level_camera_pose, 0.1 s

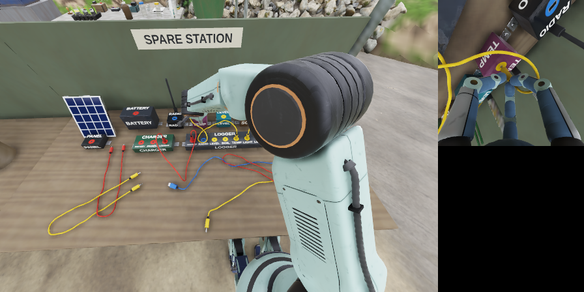R -99 478 548, -7 72 69, -21 -68 70, 6, tips 0 -18 147, 7 3 143, -7 2 143. Base. Head -3 54. Camera 582, 0 81 58, 100 0 0
R475620387493572569479432570006t500500500i500500500m500500500 B500500500 E500500

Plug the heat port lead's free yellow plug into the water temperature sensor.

R475621387493572569478432570000i492497496m509498495 E500499
